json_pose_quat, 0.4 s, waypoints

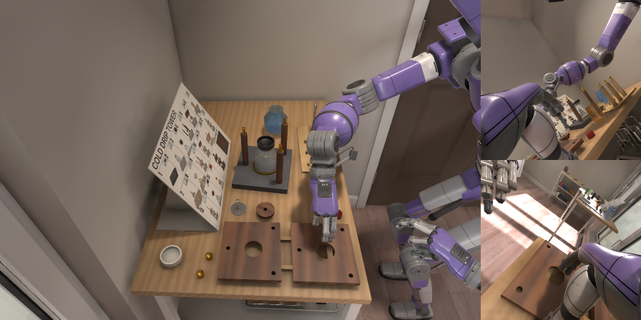R 492 223 75, 0 0 -100, 0 100 0, 79, tips 15 0 125, 24 94 126, 7 94 125, -10 40 66. L 294 283 95, 58 -53 -62, -46 42 -78, 73, tips 15 -3 125, 24 -91 126, 6 -90 125, -10 -40 66. Base. Camera 644 781 827, 9 -73 -68, -100 -7 -5
{"right": {"position": [0.492, 0.223, 0.075], "rotation": [0.000, 0.000, -1.000, -0.001], "gripper": 0.079, "thumb": [0.015, 0.000, 0.125], "index": [0.024, 0.094, 0.126], "middle": [0.007, 0.094, 0.125], "ring": [-0.010, 0.040, 0.066]}, "left": {"position": [0.294, 0.283, 0.095], "rotation": [0.174, -0.363, 0.824, -0.398], "gripper": 0.073, "thumb": [0.015, -0.003, 0.125], "index": [0.024, -0.091, 0.126], "middle": [0.006, -0.090, 0.125], "ring": [-0.010, -0.040, 0.066]}, "base": [0.000, 0.000, 0.000]}

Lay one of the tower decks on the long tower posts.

{"right": {"position": [0.491, 0.222, 0.026], "gripper": 0.080, "index": [0.024, 0.094, 0.125]}}
